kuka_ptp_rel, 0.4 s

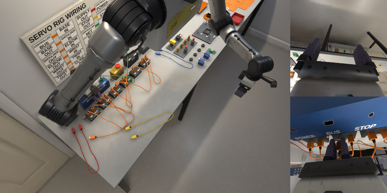R joints -24 46 -109 93 -62 -80 135, -200 -280 851, 43 0 -90, 0 100 0, 15. L joints 10 25 -32 104 27 -99 36, 402 198 944, 0 0 -100, 0 -100 0, 94. Torso joints 572. Base. Camera 339 -540 1760, -32 40 -86, 79 61 0

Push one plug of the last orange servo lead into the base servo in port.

R: PTP_REL {A1 -0.42, A2 -1.74, A3 0.47, A4 -3.81, A5 -1.52, A6 -0.25, A7 2.09}
R: GRIP(0.1)
L: PTP_REL {A1 -0.05, A2 0.05, A3 0.02, A4 0.05, A5 0.01, A6 0.00, A7 0.00}
